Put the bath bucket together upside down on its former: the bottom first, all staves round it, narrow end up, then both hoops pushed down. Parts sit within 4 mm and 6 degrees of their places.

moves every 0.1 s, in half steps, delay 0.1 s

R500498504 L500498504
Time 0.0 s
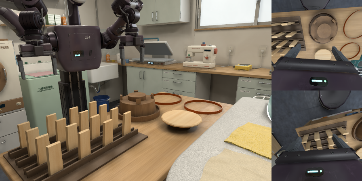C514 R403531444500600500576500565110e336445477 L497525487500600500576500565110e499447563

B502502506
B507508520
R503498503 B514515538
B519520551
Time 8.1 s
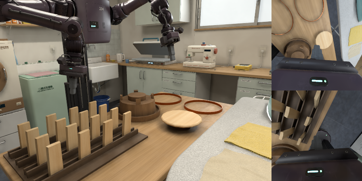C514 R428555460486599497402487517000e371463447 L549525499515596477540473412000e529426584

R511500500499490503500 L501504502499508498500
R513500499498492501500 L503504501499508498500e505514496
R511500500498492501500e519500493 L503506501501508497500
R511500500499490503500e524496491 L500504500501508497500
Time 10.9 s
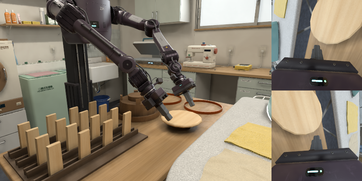C514 R536579436560576475550440437000e436475454 L571580478533577445429559539000e526480573

hold
hold
hold
R497498503
L496496506
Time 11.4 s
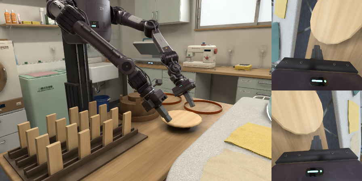C514 R536580436560576475549440437000e436476454 L572580477534576445430560539000e525481573

R498496505
hold
hold
hold
R503522501 L496522500
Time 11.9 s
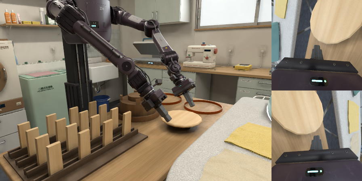C514 R535580436560576475549440437000e436476454 L571580478534576445430560539000e526480573

R505544502 L494544496
R505546507 L492546495
R505532509 L493532494
R507516512 L488514492498500501500
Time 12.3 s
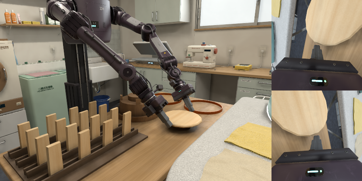C514 R537588436560576475549441436000e439482458 L571588476534576445430559539000e519488569

R508502516 L484500493
R506496510500500500500 L489494498500500500500
hold
hold
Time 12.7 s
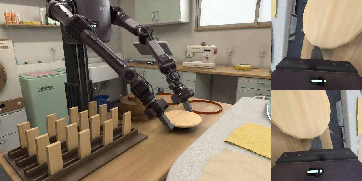C514 R538590437560576475549440437000e441484461 L570590475534576445430559539000e515491566

hold
R503478514 L490478497
R503458514 L489456500
R498434518 L484434504
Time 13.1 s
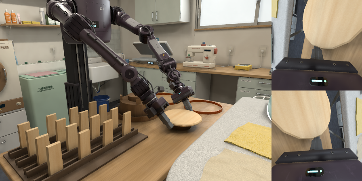C514 R538589437559576475549441436000e441483460 L570589475534576445430559539000e517489567

R489422526 L475422512
R470420539 L456420525
R452428553 L438426539
R441438563 L427436550
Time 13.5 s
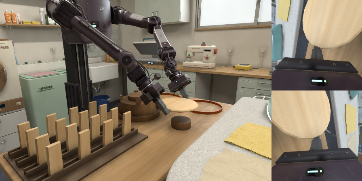C514 R533573442559576474549440436000e434471451 L564573480534576445430560539000e530475577

R435450570 L423448555
R430468574 L418468559
R428484575 L414484561
R426494576 L414494561
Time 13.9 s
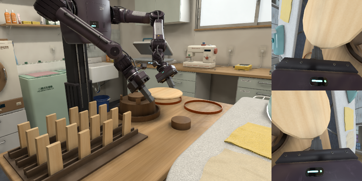C514 R517564456559576474549440437000e422464445 L549564493534576445430560539000e537465591

R426498576e458512491 L414498561
R424500576e455522494 L412498562
R426498576e464514497 L412498562e505518545
R431498572e473512497 L419498557e500522545
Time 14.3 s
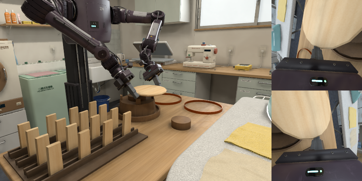C514 R500564470559576474549440437000e411466443 L532564508534576445430560539000e539464600

R442498565e470520499 L429498551
R457498551e477518500 L445498536
R472498534 L459498522
R489498521 L475496507
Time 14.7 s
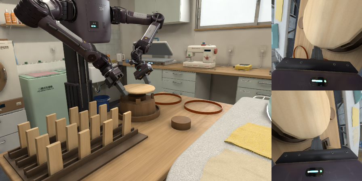C514 R488564481559576474549440437000e404469443 L520564518534576445430560539000e539467608

R499498513
hold
hold
R504508509 L492508495e497514499
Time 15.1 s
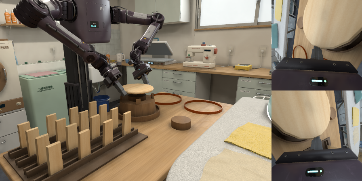C514 R487565482559576474549441437000e404469443 L519565519534576445430559539000e539467609

R504522509501500497500 L493522494496502500500e495530504
R504524509 L493524494e496526501
R505520509 L494518496
R504514509 L492512495
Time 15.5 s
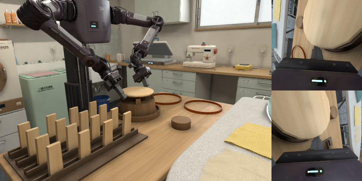C514 R487569481559576474549440436000e406471443 L519570519534576444430560539000e538471609

R502512510 L490510497
R500504506501498497500 L494504500
R497498503 L496498501
R496498500 L500496504
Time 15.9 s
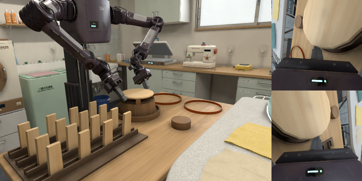C514 R487572481560576474549440436000e408472444 L519572519534576444430560539000e538473608

R494498496 L503498507
hold
R496498501
hold
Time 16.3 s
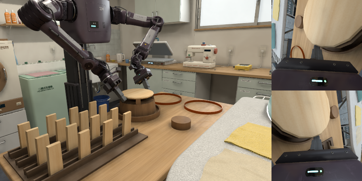C514 R486572481560576475549440436000e407472443 L519572520534575444430560539000e538472609

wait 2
L499498503
R496492500 L503488507
R492482495 L509470513
R488472490500500500530 L520458531503500503540
R484464487501500502500e447488497 L537458557510502509540e494470586
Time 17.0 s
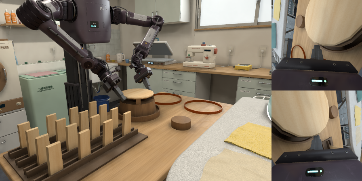C514 R485570480560576475549440436000e405471443 L520569521534575444430560539000e538470612

R475464484504498511500e433486498 L550466575514502514540e486468604
R459470482509494522500 L560480590518502519540
R448474475512492532500 L565490597522502524540
R433480470517490543500 L567492603525500525540
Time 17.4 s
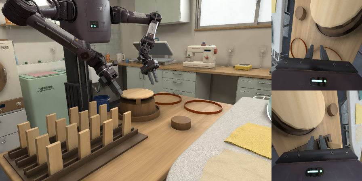C514 R480563477554581479555447436025e392466442 L531562536525584451425549545029e535462632

R424486465519492549500 L570490604525500525540
R420492464520494552500 L571488606525502527540
R421498466520496552500 L569488606523500527528
R426500470519496549500 L565488603523500526500
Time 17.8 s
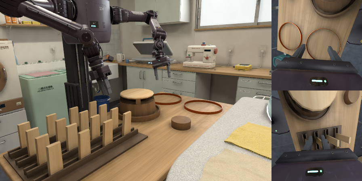C514 R464559469525597494572478435030e387459442 L546560559507594467419525552087e529456646

R439502476516498541500e535486495 L559488591519500523500e503482492
R457502482511500528500 L543490567515500518500
R474500489506500517500 L527494543511500511500
R486500497 L510496520
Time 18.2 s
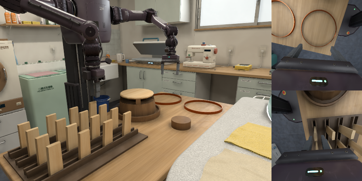C514 R451560464496600506576507435030e391457442 L559557578491598480416503554100e529453647

L500496506
R496500500499500503500
hold
R500500500500500500500
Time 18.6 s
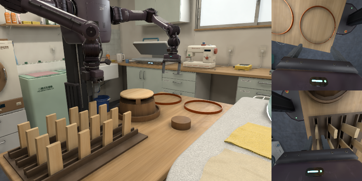C514 R450560463492599507575511435030e392457442 L560557581489598482416500554100e529453647

hold
hold
L497500499
hold
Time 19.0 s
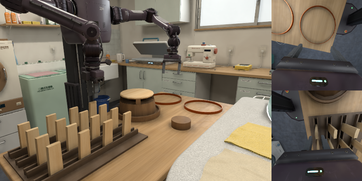C514 R450560463492599507575511435030e393457442 L560557581489598482416500554100e529453646

R497500499
hold
hold
R495516504
R493534505
